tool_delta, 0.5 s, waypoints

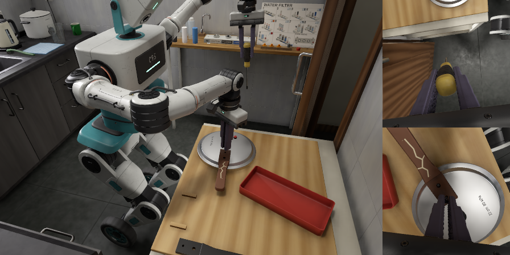R 110 601 707, 0 100 0, -58 0 81, 8. L 224 392 1044, 8 99 -12, -96 11 26, 29. Base. Camera 686, -2 59 81, 100 3 0

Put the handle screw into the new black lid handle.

R529483494500500569492 L500500500500500500472 B500500500
